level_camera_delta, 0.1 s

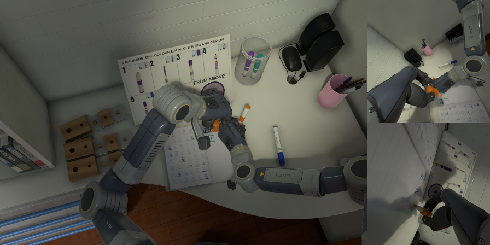R 195 1086 449, 49 48 73, -83 0 56, 13, tips 15 32 124, 24 60 126, 6 61 125, -10 43 56, -22 42 51. L 98 895 374, 3 100 1, -89 3 -44, 10, tips 15 -34 124, 25 -59 126, 6 -58 125, -10 -43 56, -22 -41 51. Base. Camera 1132, 1 92 39, 100 -1 0

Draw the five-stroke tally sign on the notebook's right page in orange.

R502504503500500500487t501515496i499492498m499493497r500500500l500500500 L500500500500500500490t503484495i497512495m500504498r500500500l500500500 B500500500
